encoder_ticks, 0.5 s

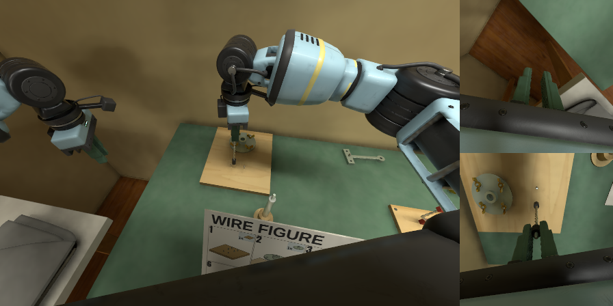R joints 118 23 -85 89 -92 94 -19, 542 -87 172, -1 0 -100, -99 10 1, 13. L joints 124 49 -95 97 93 -88 -33, 538 281 162, -1 0 -100, -99 -17 1, 17. Torso joints 369. Base. Head -10 52. Camera 202 -13 531, 61 -11 -79, -17 -98 0
3385,2310,1085,3056,1003,3121,1837,13,3459,2609,962,3147,3104,1046,1670,17,369,0,0,2048,1935,2639

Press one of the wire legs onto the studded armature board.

3382,2290,1082,3035,999,3117,1836,0,3459,2609,962,3148,3104,1046,1670,17,369,0,0,2048,1935,2639
